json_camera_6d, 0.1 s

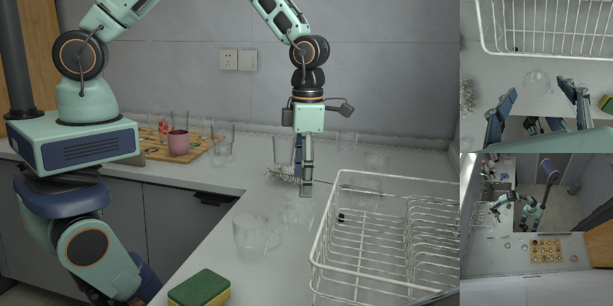R 163 62 839, 1 95 32, -6 32 -95, 100. Base. Camera 447, -1 -95 -31
{"arm": {"position": [0.163, 0.062, 0.839], "rotation": [0.998, 0.011, -0.063, -0.063, 0.316, -0.946], "gripper": 0.100}, "base": [0.000, 0.000, 0.000]}

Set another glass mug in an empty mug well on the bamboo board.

{"arm": {"position": [0.161, 0.075, 0.843], "rotation": [0.998, 0.011, -0.064, -0.064, 0.315, -0.947], "gripper": 0.100}, "base": [0.000, 0.000, 0.000]}
